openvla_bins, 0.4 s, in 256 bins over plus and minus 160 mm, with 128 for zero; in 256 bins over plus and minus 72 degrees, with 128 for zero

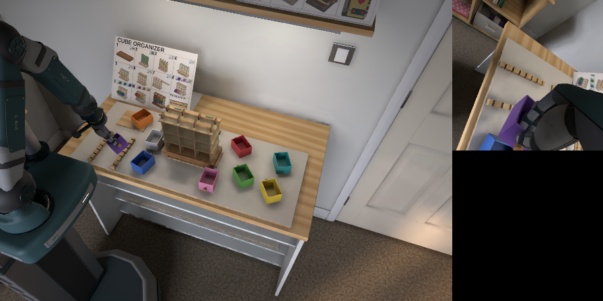R -426 -30 1242, 46 69 56, -52 -30 80, 0, tips 14 41 123, 20 54 125, 5 55 124. Base. Camera 1108, 3 -65 -76

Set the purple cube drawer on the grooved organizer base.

128 128 128 128 128 128 0 128 128 128 128 128 128 128 128 128 203 128 128
